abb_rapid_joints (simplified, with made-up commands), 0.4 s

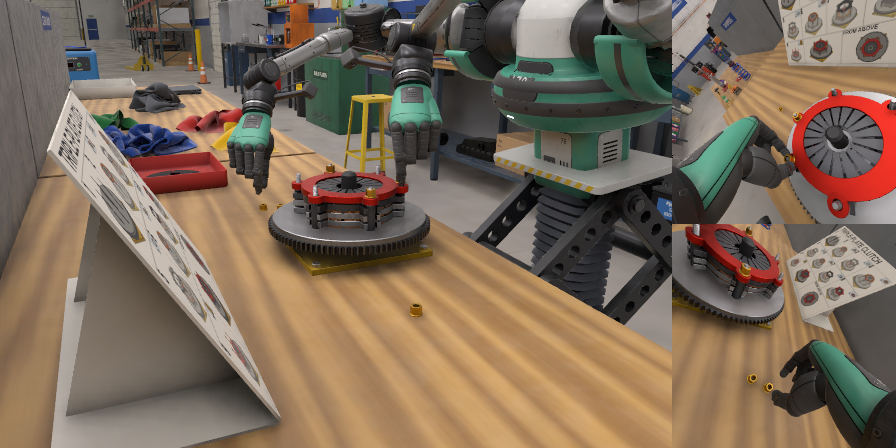R joints 105 63 -112 94 118 -44 -44, 532 -240 52, -1 0 -100, 50 87 0, 11, tips 15 29 125, 15 66 126, 6 44 74, -10 40 66, -21 39 59. L joints 127 11 -115 116 97 -97 160, 376 40 122, 0 0 -100, -44 -90 0, 1, tips 15 -36 124, 16 -59 125, 7 -45 63, -10 -43 56, -22 -42 51. Torso joints 232. Base. Camera 797 820 342, -35 -88 -32, -93 37 -1
T_ROB_R: MoveAbsJ [104.8,63.4,-111.9,94.1,118.2,-44.4,-44.4], v10, fine, tool0;
T_ROB_R: g_MoveTo 11.3;
T_ROB_R: Set_thumb [14.6,28.6,124.6];
T_ROB_R: Set_index [15.0,66.0,125.5];
T_ROB_R: Set_middle [6.1,43.7,74.0];
T_ROB_R: Set_ring [-9.7,40.1,65.9];
T_ROB_R: Set_little [-21.4,38.9,59.2];
T_ROB_L: MoveAbsJ [127.2,10.9,-114.7,116.4,97.1,-96.9,160.5], v10, fine, tool0;
T_ROB_L: g_MoveTo 1.1;
T_ROB_L: Set_thumb [15.1,-35.8,124.1];
T_ROB_L: Set_index [15.8,-58.6,125.1];
T_ROB_L: Set_middle [6.9,-45.3,62.8];
T_ROB_L: Set_ring [-10.3,-42.7,55.6];
T_ROB_L: Set_little [-21.9,-41.6,50.6];
Set_torso [231.5];
Set_base [0.0,0.0,0.0];

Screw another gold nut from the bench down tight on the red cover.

T_ROB_R: MoveAbsJ [102.1,61.9,-114.0,92.4,119.6,-40.2,-47.4], v100, fine, tool0;
T_ROB_R: g_MoveTo 11.1;
T_ROB_R: Set_thumb [14.8,28.6,124.6];
T_ROB_R: Set_index [15.2,65.6,125.0];
T_ROB_R: Set_middle [6.0,43.9,74.3];
T_ROB_R: Set_ring [-9.7,40.2,65.5];
T_ROB_R: Set_little [-21.3,38.9,59.3];
T_ROB_L: MoveAbsJ [130.9,18.8,-116.5,129.2,81.2,-87.0,139.8], v150, fine, tool0;
T_ROB_L: g_MoveTo 0.0;
T_ROB_L: Set_thumb [16.5,-49.1,119.5];
T_ROB_L: Set_index [17.9,-45.8,120.7];
T_ROB_L: Set_ring [-10.6,-42.2,56.1];
T_ROB_L: Set_little [-21.2,-40.8,51.5];
Set_base [0.1,0.0,0.0];
